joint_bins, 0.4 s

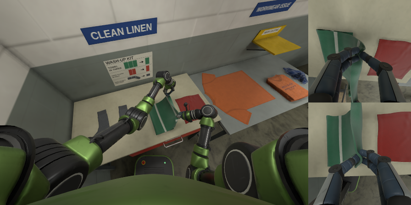R joints 17 -10 125 55 -112 65, 443 -196 1036, 44 21 -87, 36 -93 -4, 0, tips 0 -6 146, 12 7 147, -12 8 148. L joints -27 40 58 28 -70 134, 654 -121 1022, -1 1 -100, 34 -94 -1, 0, tips 0 8 145, 12 -8 147, -12 -7 146. Torso joints 755. Base. Camera 104 -2 1746, 53 1 -85, 1 -100 0

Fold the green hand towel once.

93 125 125 106 141 158 0 128 128 128 128 128 128 128 128 128 137 108 150 132 122 121 0 128 128 128 128 128 128 128 128 128 128 128 128 128
